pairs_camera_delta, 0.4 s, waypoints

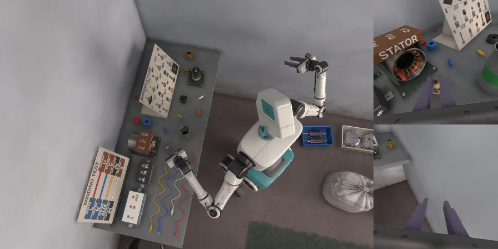R 679 -423 1915, -44 -34 83, 76 -63 15, 41. L -132 144 1896, -46 -45 77, 80 -59 14, 17. Base. Camera 1912, -4 -28 -96

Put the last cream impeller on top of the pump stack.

R: position x=+0 y=+0 z=+0 rotation rx=-0.1 ry=+0.1 rz=+0.0 | L: position x=+13 y=-138 z=-36 rotation rx=+0.5 ry=+1.8 rz=+5.7 grip=-4 | base forward=+0 left=+0 turn_left=+0.0
